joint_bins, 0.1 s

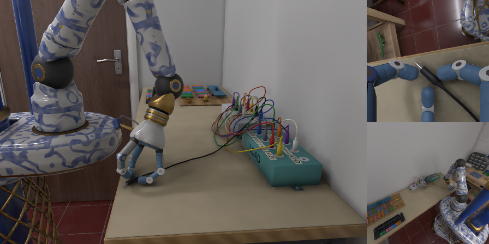R joints 27 32 7 129 -49 46 -22, 286 -219 861, -39 -38 -84, 60 59 -55, 28, tips 0 -22 133, 19 11 133, -19 11 133. Torso joints 539. Base. Camera 361 -862 1215, 8 95 -31, 100 -8 0

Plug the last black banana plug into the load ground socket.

128 130 127 127 127 127 129 51 128 128 128 128 128 128 128 128 128 128 128 128 128
